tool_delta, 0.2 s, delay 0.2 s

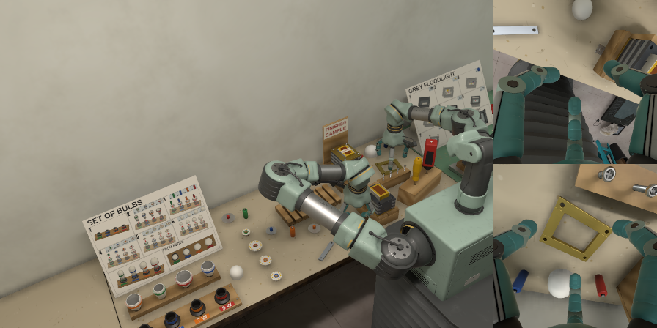R 467 1288 1527, 0 100 0, -98 0 -22, 101, tips 0 -58 147, 50 29 147, -50 29 147. L 244 1178 1136, 4 97 26, 9 -26 96, 56, tips 0 48 147, 26 -15 146, -26 -15 147. Base. Camera 1344, -7 63 77, 99 12 0

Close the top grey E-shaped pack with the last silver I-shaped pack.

R500500500500500500501t500500500i500500500m500500500 L585427551522516409479t500481500i495503500m506504500 B500500500
